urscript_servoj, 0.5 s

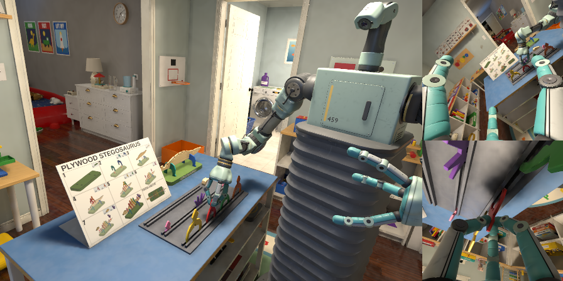R joints -10 34 -1 123 64 -98 -57, 377 -317 96, 41 12 -91, -28 96 0, 1, tips 0 -12 146, 5 4 145, -5 4 145. L joints 71 69 -90 111 -14 46 142, 437 149 414, 12 -99 -7, -98 -11 -16, 142, tips 0 82 147, 71 -41 147, -71 -41 147. Torso joints 488. Base. Camera 989 287 652, -65 -69 -32, -74 67 7
servoj([-0.1805, 0.5926, -0.0141, 2.1531, 1.1120, -1.7141, -0.9940]) # right
rq_move(254) # right
set_thumb([0.000, -0.012, 0.146]) # right
set_index([0.005, 0.004, 0.145]) # right
set_middle([-0.005, 0.004, 0.145]) # right
servoj([1.2403, 1.2026, -1.5686, 1.9395, -0.2527, 0.8062, 2.4725]) # left
rq_move(0) # left
set_thumb([0.000, 0.082, 0.147]) # left
set_index([0.071, -0.041, 0.147]) # left
set_middle([-0.071, -0.041, 0.147]) # left
set_torso([0.488])
set_base([0.000, 0.000, 0.0000])

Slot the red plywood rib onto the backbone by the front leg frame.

servoj([-0.2278, 0.7707, 0.1727, 2.3210, 1.3377, -1.8922, -0.6298]) # right
rq_move(219) # right
set_thumb([0.000, 0.010, 0.132]) # right
set_index([-0.019, -0.011, 0.124]) # right
set_middle([0.019, -0.011, 0.124]) # right
servoj([1.2430, 1.2040, -1.5686, 1.9418, -0.2529, 0.8050, 2.4756]) # left
set_torso([0.487])
